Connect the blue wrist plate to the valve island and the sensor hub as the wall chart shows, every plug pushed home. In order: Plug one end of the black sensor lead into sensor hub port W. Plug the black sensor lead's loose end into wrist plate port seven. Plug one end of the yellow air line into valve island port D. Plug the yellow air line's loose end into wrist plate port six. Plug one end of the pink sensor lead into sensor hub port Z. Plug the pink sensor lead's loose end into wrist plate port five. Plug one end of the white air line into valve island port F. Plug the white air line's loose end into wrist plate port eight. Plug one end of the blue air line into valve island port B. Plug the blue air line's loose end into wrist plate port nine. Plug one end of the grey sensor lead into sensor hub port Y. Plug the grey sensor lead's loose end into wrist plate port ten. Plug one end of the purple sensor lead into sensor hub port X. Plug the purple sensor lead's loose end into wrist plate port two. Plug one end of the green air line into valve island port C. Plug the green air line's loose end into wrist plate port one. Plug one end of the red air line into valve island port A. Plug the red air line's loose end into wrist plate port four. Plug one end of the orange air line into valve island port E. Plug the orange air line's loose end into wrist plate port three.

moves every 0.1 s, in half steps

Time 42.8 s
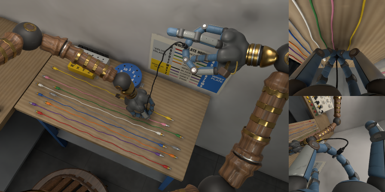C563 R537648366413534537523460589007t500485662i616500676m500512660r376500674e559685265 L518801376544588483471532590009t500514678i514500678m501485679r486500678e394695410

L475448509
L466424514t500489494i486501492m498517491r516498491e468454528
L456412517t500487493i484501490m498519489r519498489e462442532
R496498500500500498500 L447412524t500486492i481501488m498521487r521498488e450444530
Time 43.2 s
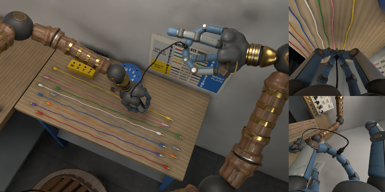C563 R537648366413534537523460589007t500485662i616500676m500512660r376500674e559685265 L511785379544588484471532590009t500514679i514500678m500485679r486500678e385685416

R494502499 L440420529t500485491m498522486r522499486e442450527
R486524500498502502500 L431432538500500504500r522499487e437452525
R478550499495506505500 L424444545e431458520
R470574498495510507500t500509494i499500501m499488491 L419462553500502504500e426466515
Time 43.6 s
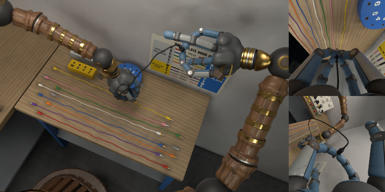C563 R535654367414533538525462589007t500485662i616500676m500512660r376500674e557690263 L496770388543589484470531590008t500513678i514500678m500485679r486500679e370674422

R464590500495510507500 L415476556500502504500e422474511
R462596502495510509500 L415486558499500506500e423480507
R462596502493512509500 L414492560499500506500e425482503
R462596500493512509500e459576471 L414494562499502506500e430484500
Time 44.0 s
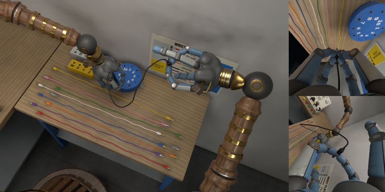C563 R528675367415529545535468588007t500486663i615500677m499512660r376500674e550710255 L478767401540590484469529590008t500513678i514500678m500485679r486500679e351668424

R462596500493510509500e455574473 L412494562e430486496
R462596500493510507500e450572478 L414494560502500504500e432486494
R462596500493510507500e444572479 L414496560501500506500e437490491
R462596500493510509500e440568479 L415496558501500506500e439490489
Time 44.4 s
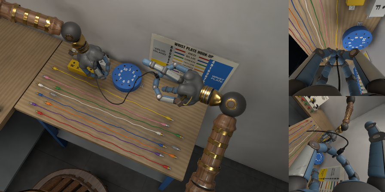C563 R521694368417526550544474586007t500486663i615500677m499512660r376500674e538727249 L461765413538591485469528591008t500513678i514500678m500485679r486500679e334664422

R462598500493510509500e438566479 L415496558e441490487
R464596500493512507500e436564482 L416494561502500504500e443490485
R464596500493512507500e431560484 L416494561501500506500i481500488m497522487r521498487e449494486
R464596500493510509500e427554485 L417496559501500506500e454494484
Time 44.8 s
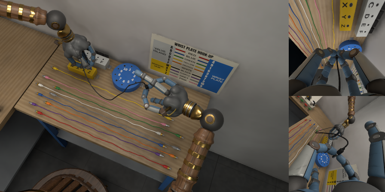C563 R511719369420522557554483582007t500486663i615500677m499512660r376500674e522743243 L440765429534593486468526591008t500513678i514500678m500485679r486500679e320661419

R464596500493510509500e425550489 L417500559502500504500e457496485
R464596500493510507500e423548491 L420512561501500506500m500523486r522500486e467504486
R464596498493510507500e420544493 L426526560501500508500e479514491
R466598498491510507500e418540496 L437546555501500508500e496524496
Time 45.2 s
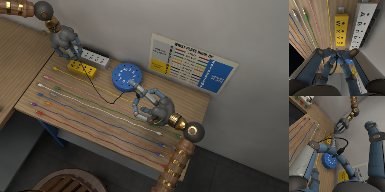C563 R503741369424518562562491578007t500486663i615500677m499512660r376500674e502755241 L422768443530594486467524591008t500513679i514500678m501486679r486501678e311662415

R466596500491510507500e417536502 L450562548503500508500e508532501
R470580500493510507500e429526504 L468564536503500508500e520532504
R478560497495506505500e447518506 L483556522503500506500e525528507
R486542496496504502500e467510506 L492538513504500504500
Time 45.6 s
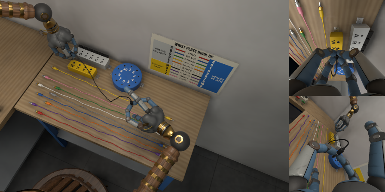C563 R497759370427517567567498574007t500486663i615500677m499512660r376500674e484762242 L413782452526596487466522591008t500513679i514500678m501486679r486501678e313669415

R490528497496502500500 L497524506504500504500
R495512495498500500500t500509493m501488492 L500510500
hold
hold
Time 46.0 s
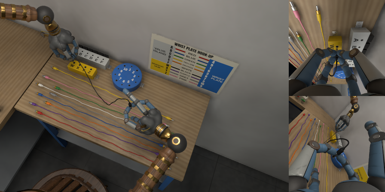C563 R496763370428517567568500573007t500486663i615500677m500512661r376500674e480763242 L413785453524596488466520592008t500513679i514500678m501486679r486501678e314670416

hold
hold
hold
R502498496 L502498496
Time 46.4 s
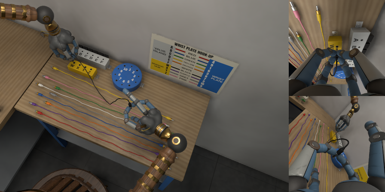C563 R496763370428518567568500573007t500485663i615500677m500512661r376500674e480763242 L413785453524596488466520592008t500513679i514500678m501486679r486501678e314670416

R505500495 L504496496
hold
hold
R500498496 L500498496
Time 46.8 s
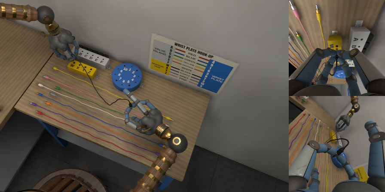C563 R496763370428518567568500573007t500485663i615500677m500512661r376500674e481763242 L413785453524596488466520592008t500513679i514500678m501486679r486501678e314670416

hold
hold
hold
L498508500
L498516500502500502500
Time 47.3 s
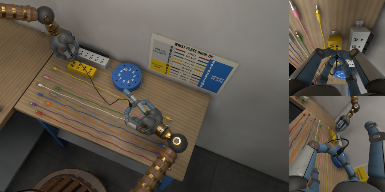C563 R496763370428518567568500573007t500485663i615500677m500512661r376500674e481763242 L413786453524596488466520592008t500513679i514500678m501486679r486501678e315671416

L500516498
L505510495
L505508493
L503506494
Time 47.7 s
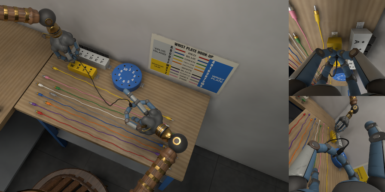C563 R496763370428518567568500573007t500485663i615500677m500512661r376500674e481763242 L413789453523597489465519592008t500513679i514500678m501486679r486501678e316673416

L500506496
L498504498
L498504498
hold
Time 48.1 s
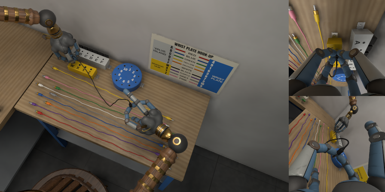C563 R496763370428518567568500573007t500485663i615500677m500512661r376500674e481763242 L413790453523597489465519592008t500513678i514500678m501486679r486501678e316674416

hold
L500506498
L500512498
L500516498
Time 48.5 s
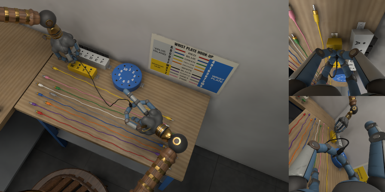C563 R496763370428518567568500573007t500485663i615500677m500512661r376500674e481763242 L414791453523597489465519592008t500513678i514500678m501486679r486501678e316674416

L498518498
L498518496
R500500498 L500516496
L500506498
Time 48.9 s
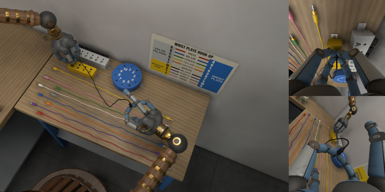C563 R496763370428518567568500573007t500485663i615500677m500512661r376500674e481762242 L414793453523597489465519592008t500513678i514500677m501485679r486500678e317676416

L500502496e506494503
Rt500510492m500489493 Le506496503
L500502498
hold
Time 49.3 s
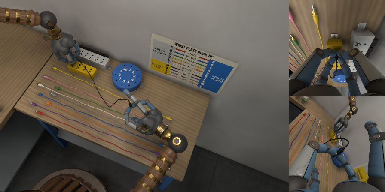C563 R496763370428518567568500573007t500486663i615500677m500512661r376500674e481763242 L414793453523597489465519592008t500513678i514500677m501485679r486501678e317675416

L498502498502500500500
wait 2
L500500498t500489494i486501492m499517490r517499491
L500498498t500496498i495500497m500506497r506500497
Lt500501500i501500500m500499500r499500500
Li501500500m500499500
